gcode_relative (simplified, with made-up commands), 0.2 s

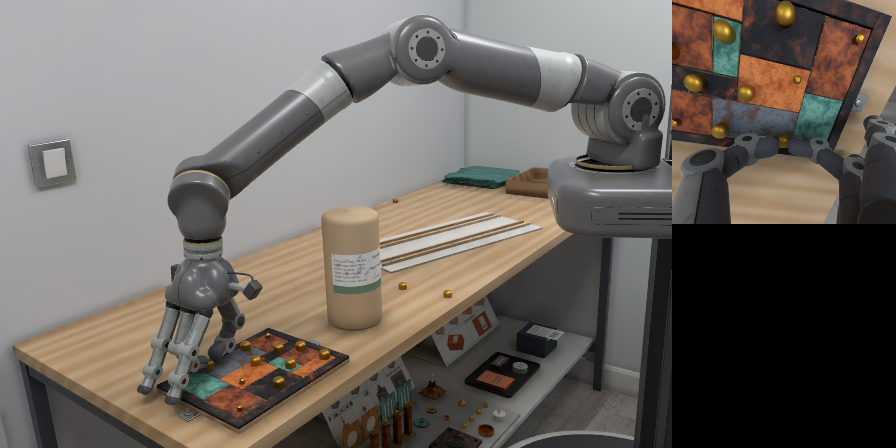R 704 370 25, 5 6 -100, 29 95 7, 9, tips 0 -18 158, 30 108 170, 0 15 161, -30 104 173. Base. Camera 268 1203 510, 24 -93 -28, -97 -23 -5

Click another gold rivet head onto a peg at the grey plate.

G91 G1 X-0.3 Y0.0 Z-8.2 A0.3 B0.7 C0.0 S0.0
M100 (index) 0.0 -4.4 1.7
